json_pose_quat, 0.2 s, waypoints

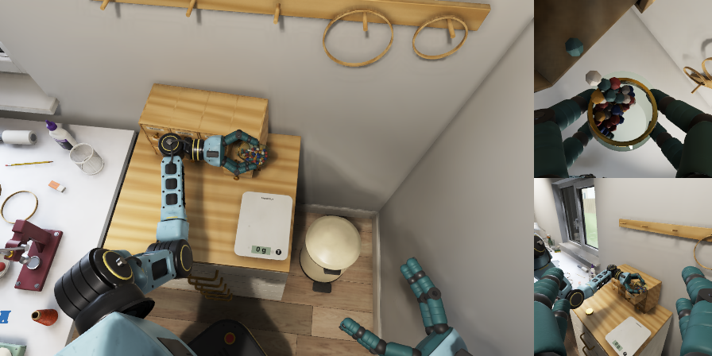R 411 -67 575, -1 100 -7, 100 1 4, 112, tips 19 -66 131, 19 66 131, -19 66 131, -19 -66 131. L 511 398 261, 77 -63 -9, 51 52 69, 43, tips 19 29 130, 19 -30 131, -19 -34 131, -19 33 131. Camera 233 -17 1136, 27 34 -90, 78 -62 0
{"right": {"position": [0.411, -0.067, 0.575], "rotation": [0.475, -0.505, -0.529, -0.489], "gripper": 0.112, "thumb": [0.019, -0.066, 0.131], "index": [0.019, 0.066, 0.131], "middle": [-0.019, 0.066, 0.131], "ring": [-0.019, -0.066, 0.131]}, "left": {"position": [0.511, 0.398, 0.261], "rotation": [0.674, 0.488, 0.554, 0.025], "gripper": 0.043, "thumb": [0.019, 0.029, 0.130], "index": [0.019, -0.030, 0.131], "middle": [-0.019, -0.034, 0.131], "ring": [-0.019, 0.033, 0.131]}}

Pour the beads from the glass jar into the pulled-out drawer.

{"right": {"rotation": [0.475, -0.505, -0.529, -0.490]}, "left": {"position": [0.511, 0.401, 0.264], "rotation": [0.690, 0.457, 0.561, 0.008], "gripper": 0.029, "thumb": [0.019, 0.013, 0.126], "index": [0.019, -0.004, 0.123], "middle": [-0.019, -0.007, 0.124], "ring": [-0.019, 0.006, 0.124]}}
